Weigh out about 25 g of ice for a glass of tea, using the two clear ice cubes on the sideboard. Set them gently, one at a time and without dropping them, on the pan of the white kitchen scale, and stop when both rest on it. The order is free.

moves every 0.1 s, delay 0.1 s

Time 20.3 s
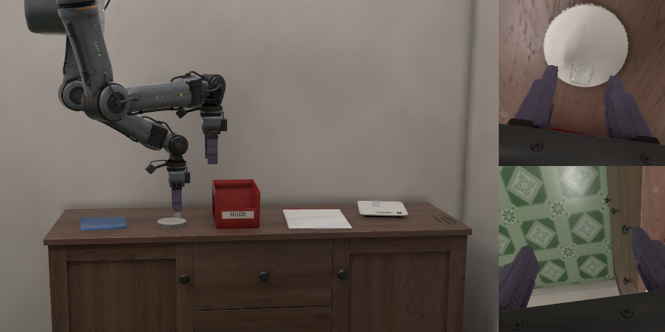C509 R473578750500600500486500599094e411530685 L439631817501600500483500599048e367532784

L500515500
L499508501
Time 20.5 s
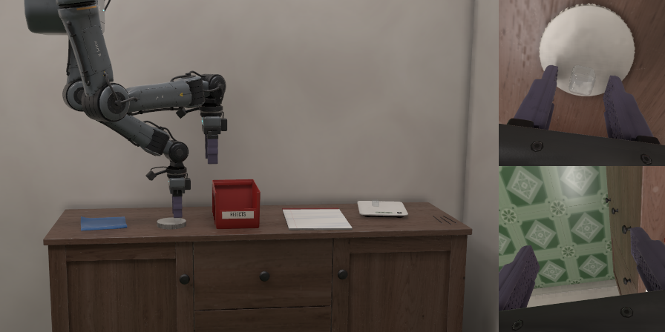C509 R473578750500600500486500599094e411530685 L440636816501600500483500599048e369532785

L500502501
hold
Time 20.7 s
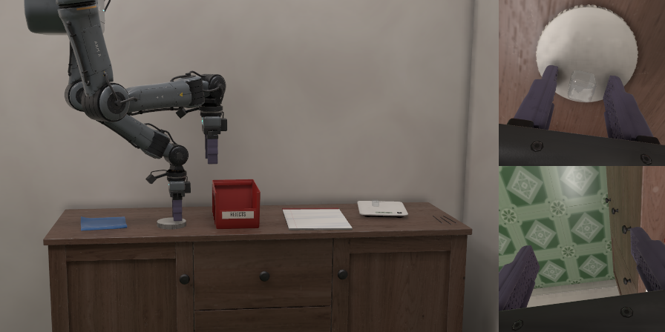C509 R473578750500600500486500599094e411530685 L439638817501600500483500598048e370532786

L500500499500500500472
hold
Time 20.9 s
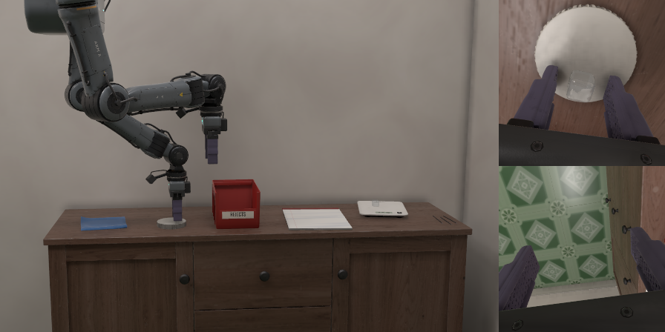C509 R473578750500600500486500599094e411530685 L439638817501600500483500598048e370532786

L500500500
hold
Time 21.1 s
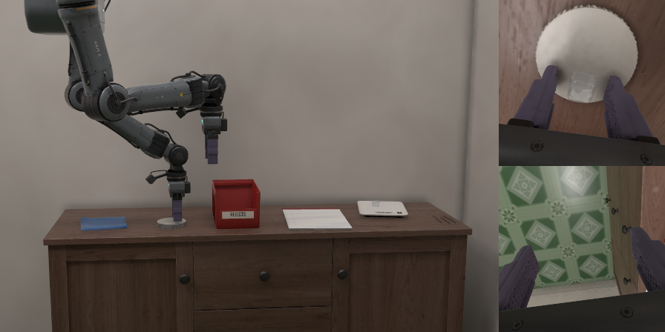C509 R473578750500600500486500599094e411530685 L439638817501600500483500598048e370532786

hold
hold
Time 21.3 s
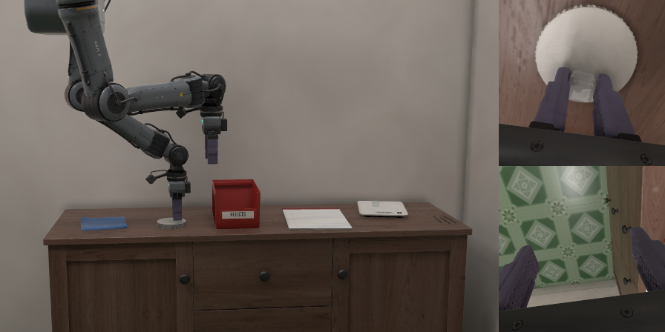C509 R473578750500600500486500599094e411530685 L439638817501600500483500598023e370532786

hold
hold
L500492500
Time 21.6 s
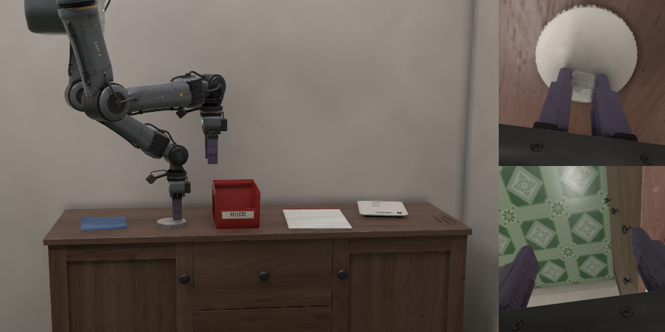C509 R473578750500600500486500599094e411530685 L439638817501600500483500598023e370532786

L500482500500500501500
L500473499
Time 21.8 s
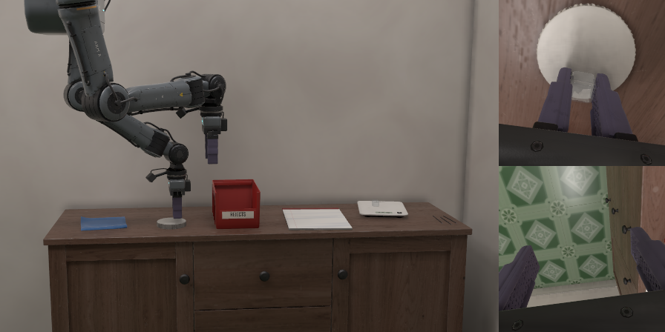C509 R473578750500600500486500599094e411530685 L439636817501600500483500598023e370532786

L500466500
L500459501499499500500
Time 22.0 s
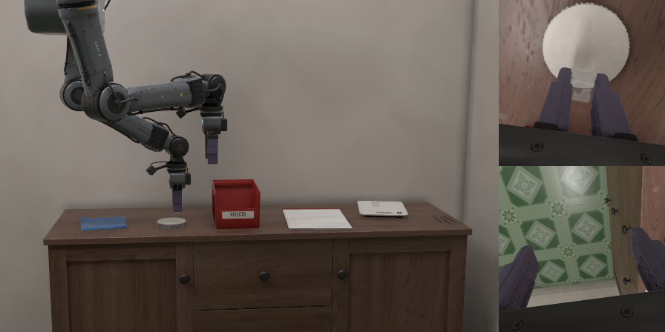C509 R473578750500600500486500599094e411530685 L440629817500600500483499598023e367532785

L501455502
L502454504
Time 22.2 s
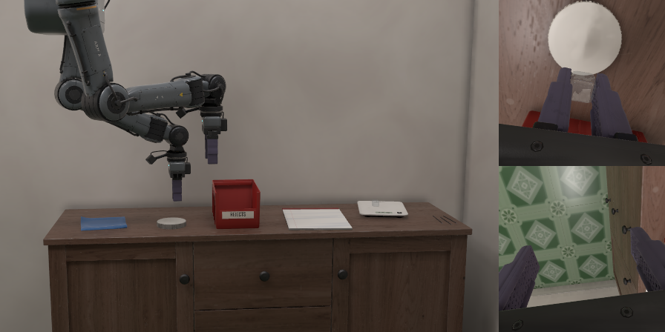C509 R473578750500600500486500599094e411530685 L439619817500600500482500598023e363531783

L504457508
L506470515
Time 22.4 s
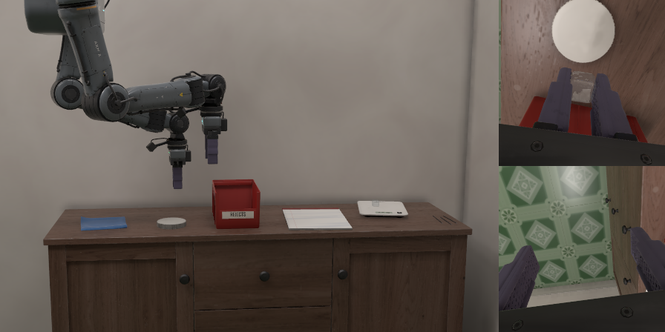C509 R473578750500600500486500599094e411530685 L440609818500600500482500598023e361530782

L508482518
L506492512
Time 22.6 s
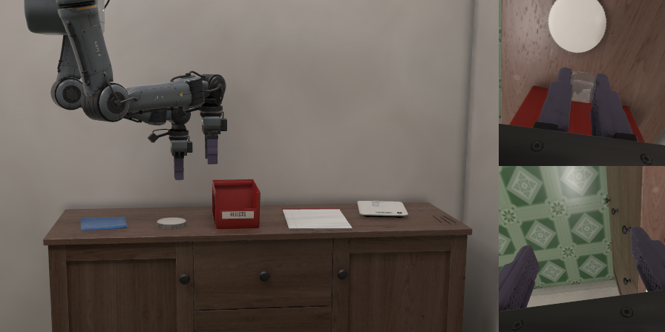C509 R473578750500600500486500599094e410530685 L441604822500600500482500598023e361531782

hold
hold
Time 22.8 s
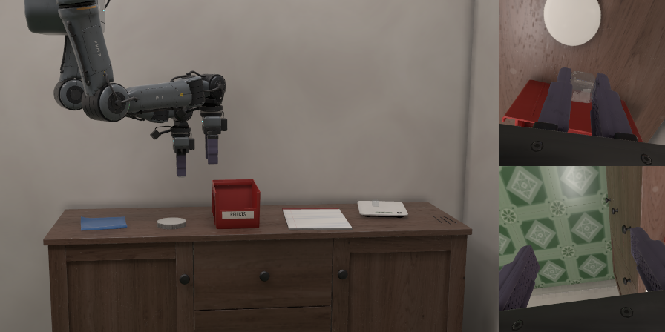C509 R473578750500600500486500599094e411530685 L442602824500600499482501598023e363531783

hold
hold
B504501500
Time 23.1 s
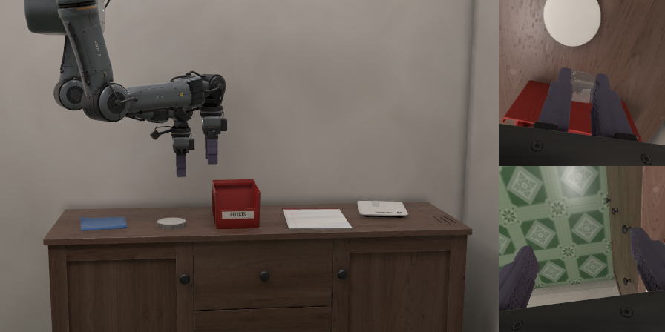C509 R473578750500600500486500599094e411530685 L442602824500600500482500598023e363531783

B509502500
L502499501 B516502499
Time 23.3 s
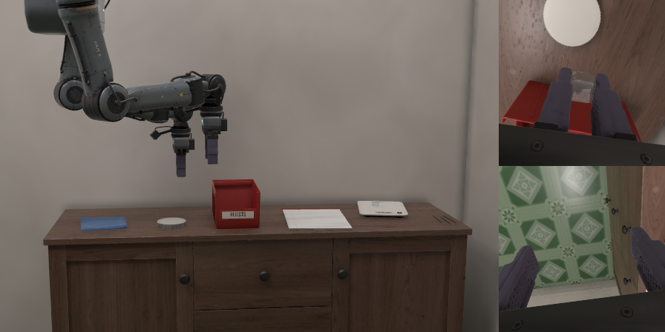C509 R473578750500600500486500599094e411530685 L442603824500600500482500598023e364531783

B523503499
B529505499
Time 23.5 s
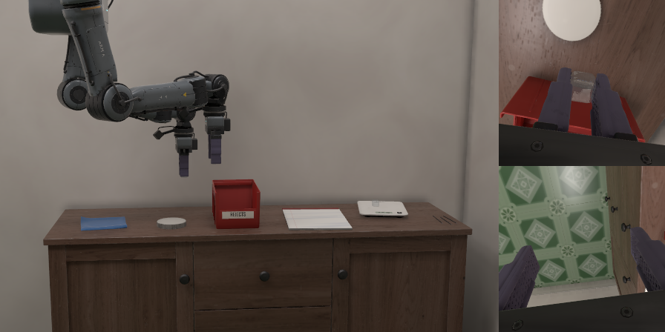C509 R476578751500600500487500599094e414530686 L446602825500600500482500598023e367531784

B534506499
B540506499
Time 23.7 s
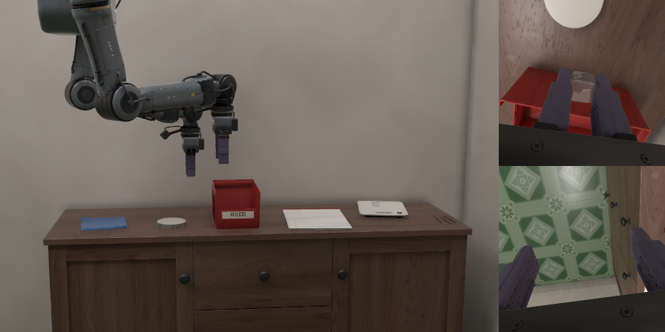C509 R482578753500600500487500599094e420530688 L452602826500600500482500598023e373531786

B545507499
B550508498
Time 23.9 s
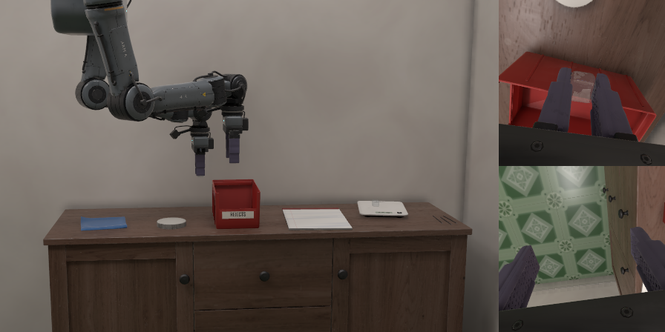C509 R490578755500600500487500599094e428530690 L460602829500600500482500598023e382531788

B555509498
B559510498
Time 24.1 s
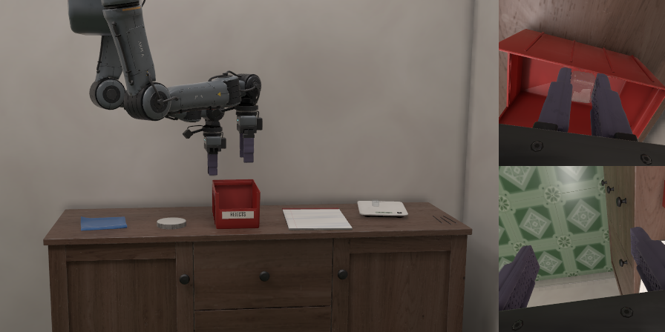C509 R501578758500600500487500599094e439530693 L471602832500600500483500598023e392531791

B562510498
B564510498
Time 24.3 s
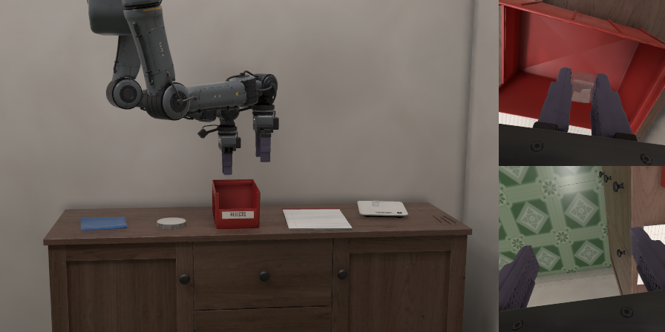C509 R514578762500600500487500599094e451530697 L484602835500600500483500599023e405531795

B566511498
B569511498
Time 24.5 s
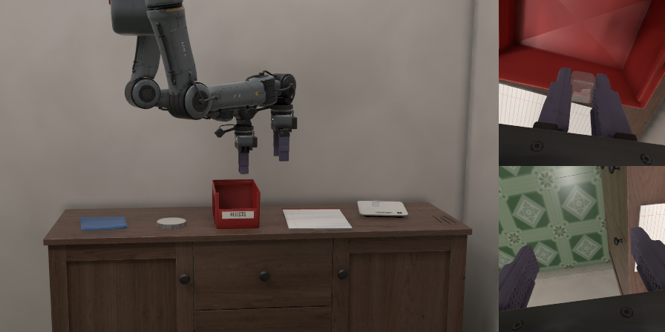C509 R528578766500600500488500599094e465530701 L499602839500600500483500599023e419531799

B571511498
B571511498
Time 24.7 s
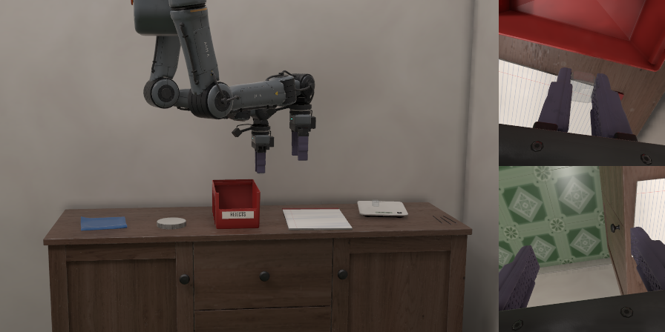C509 R543578770500600500488500599094e479530705 L513602843500600500483500599023e434531804

B570512498
B570512498
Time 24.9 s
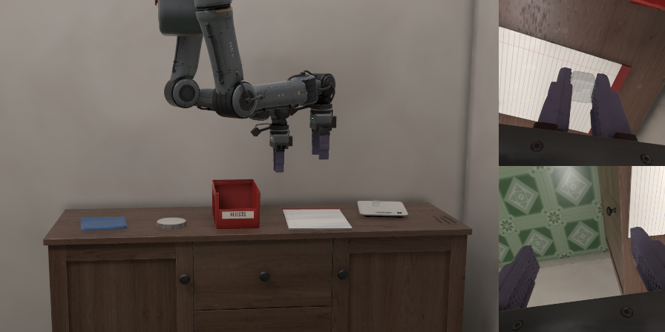C509 R559578774500600500488500599094e495530709 L530602848500600500484500599023e450531808

B569511498
B567510498
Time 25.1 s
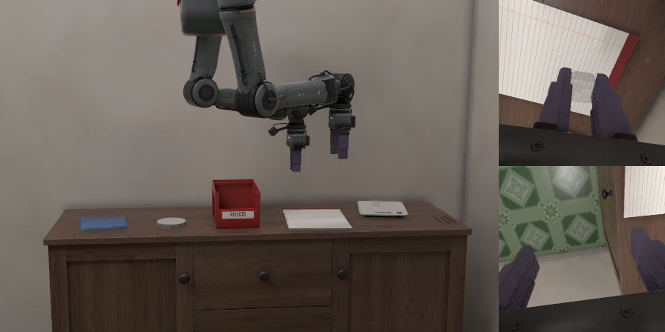C509 R573578778500600500489500599094e510530714 L545602852500600500484500599023e465531813

B565510498
B562510498
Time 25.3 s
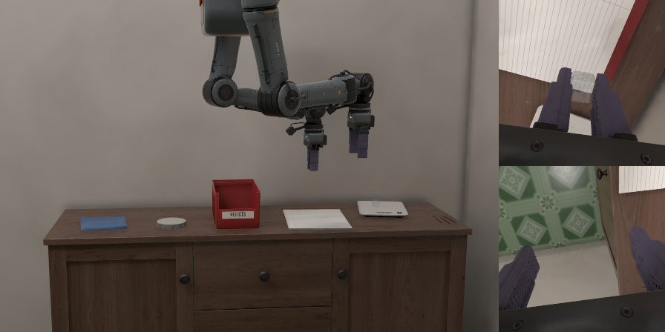C509 R588578781500600500489500599094e524530718 L560602856500600500484500599023e480531817

B558510498
B554509498
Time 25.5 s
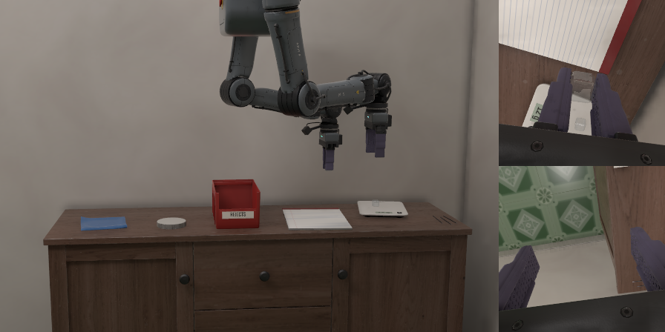C509 R602578785500600500489500599094e538530721 L574602859500600500485500599023e493531820

B550508498
B545507499
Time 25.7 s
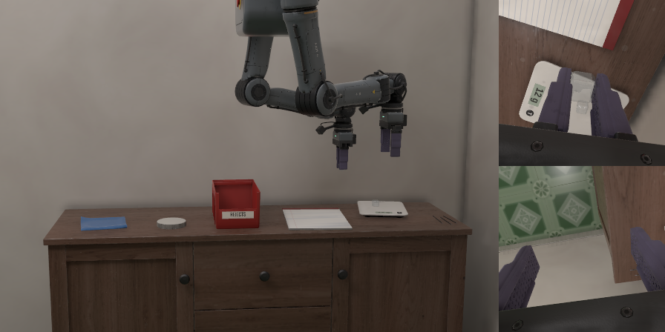C509 R614578788500600500490500599094e550530725 L586602862500600500485500599023e505531824

B540506499
B534505499
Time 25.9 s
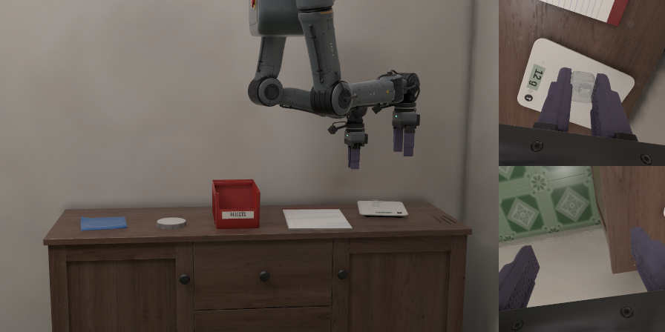C509 R624578790500600500490500599094e559530727 L596602865500600500485500599023e516531827

B528505499
B521504499
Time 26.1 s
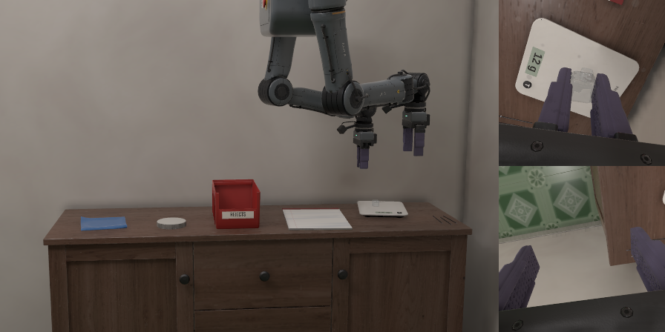C509 R632578792500600500490500599094e567530729 L604602867500600500485500599023e523531828

B515502499
B509501500
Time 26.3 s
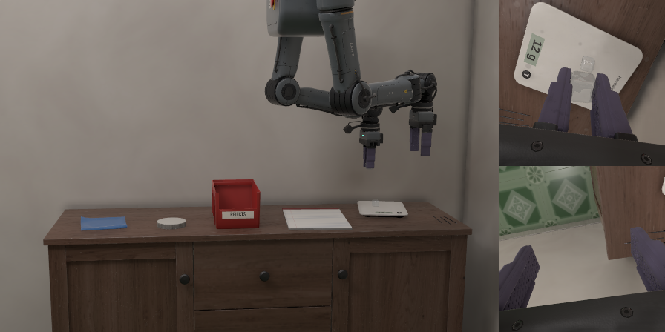C509 R637578794500600500490500600094e572530730 L609602868500600500485500599023e528531830

hold
hold
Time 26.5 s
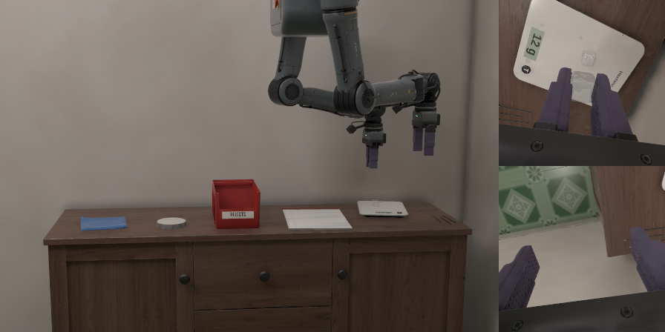C509 R639578794500600500490500600094e574530731 L611602868500600500486500599023e531531830

hold
hold
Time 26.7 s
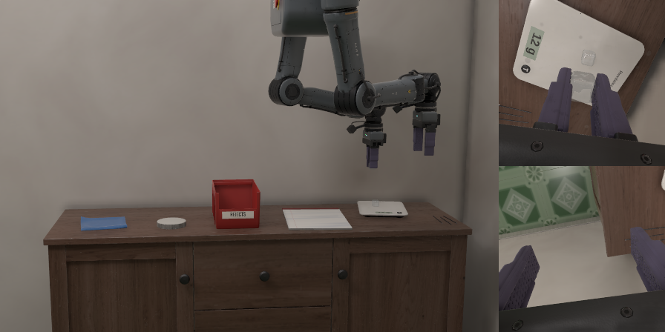C509 R639578794500600500490500600094e574530731 L611602869500600500485500599023e531531830

hold
hold
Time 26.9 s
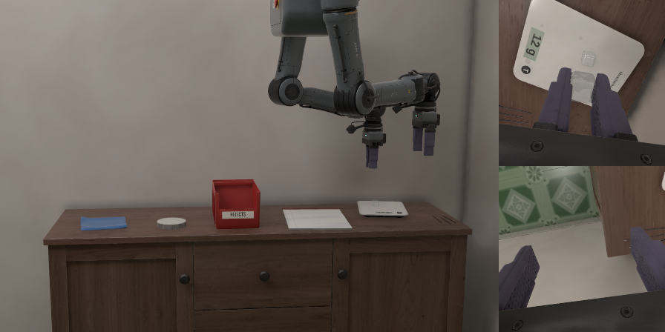C509 R639578794500600500490500600094e574530731 L611602868500600500485500599023e530531830

L511500505
L523503509
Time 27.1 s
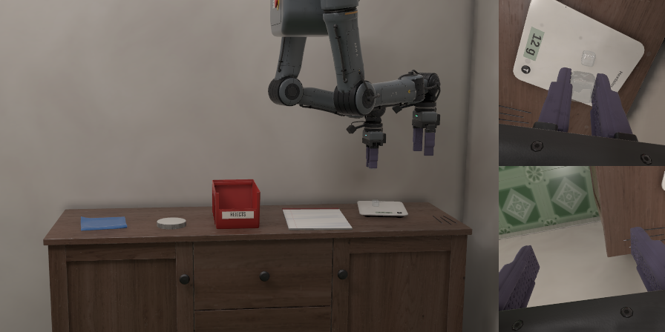C509 R639578794500600500490500600094e574530731 L611602868500600500485500599023e530531830

L530511512501499500500
L529522512
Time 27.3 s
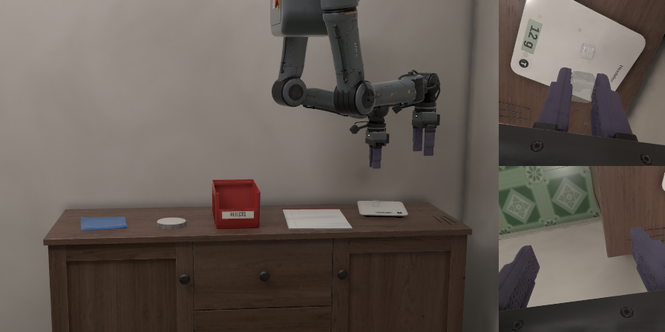C509 R639578794500600500490500600094e574530731 L616603871500600500485500599023e535532833

L523533510500499500500
L516541507
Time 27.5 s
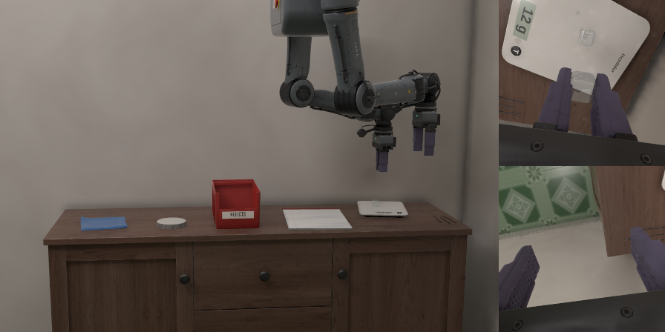C509 R639578794500600500490500600094e574530731 L622608873499600500485500599023e542533837

L508544503500499499500
L504543501500498499500
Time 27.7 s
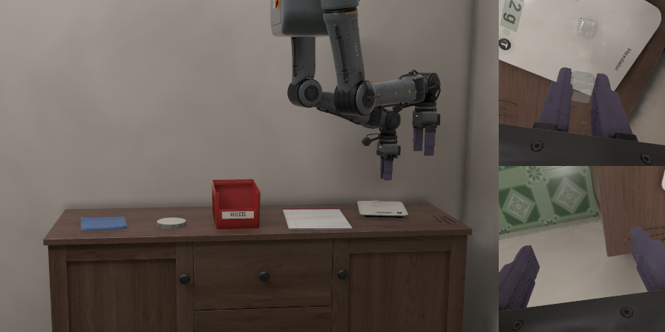C509 R639578794500600500490500600094e574530731 L626617875499600500484500599023e548533839

L501538500
L500530500
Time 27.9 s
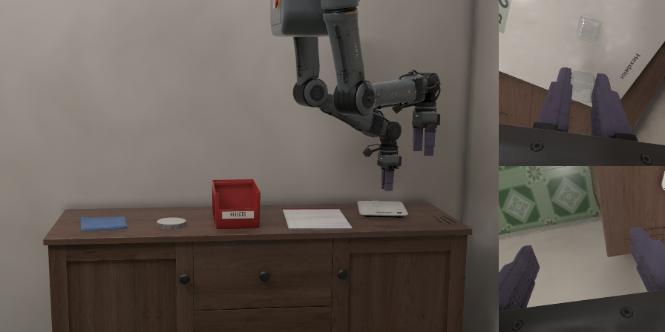C509 R639578794500600500490500600094e574530731 L627627875500600500483500598023e553533841

L499521500
L500514500
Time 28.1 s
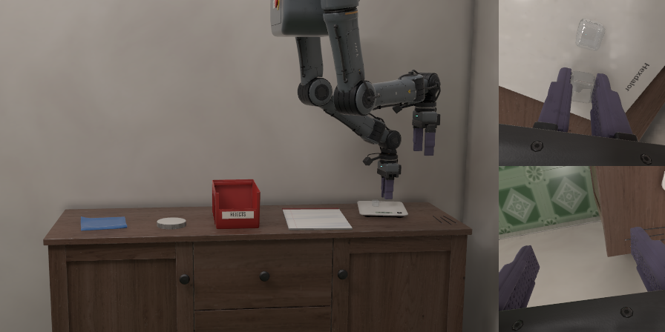C509 R639578794500600500490500600094e574530731 L627634876500600500482500598023e557532842

L500508500
L500505500500499500525
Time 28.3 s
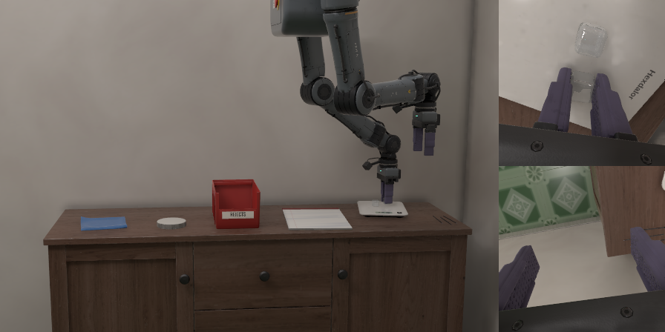C509 R639578794500600500490500600094e574530731 L627637875500600500482500598023e559532843

hold
hold
